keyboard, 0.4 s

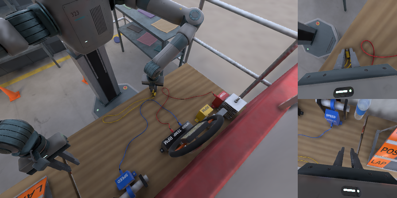R -319 582 57, 16 97 -17, -74 0 -68, 25. L 15 748 541, 3 98 22, 99 0 -14, 19. Base. Camera 763, -2 85 53, 100 2 0

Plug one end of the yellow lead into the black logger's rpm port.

L> a1 s11 x19
